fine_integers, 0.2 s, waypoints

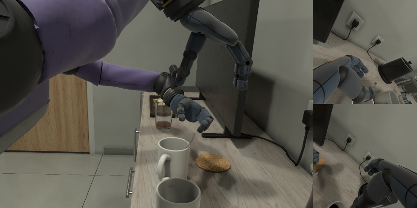R 494 55 291, 0 0 -100, 100 0 0, 83, tips 17 -11 104, 26 92 107, 7 92 107. L 503 247 144, -15 -97 -21, -93 6 37, 40, tips 17 -13 105, 26 -68 106, 7 -68 106. Camera 394 -367 371, 3 96 -29, 100 -2 3
49381,5460,29072,22205,22223,-48,8260,1666,-1082,10422,2632,9174,10657,718,9174,10657,50343,24726,14393,14477,-11357,7316,3958,1675,-1258,10548,2632,-6776,10639,718,-6776,10640

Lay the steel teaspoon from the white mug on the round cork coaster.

49378,5485,29076,22205,22224,-27,8260,1666,-1081,10422,2632,9174,10657,718,9174,10657,50293,23742,13388,14084,-10888,7523,3975,1688,-1232,10548,2632,-6815,10625,718,-6816,10625
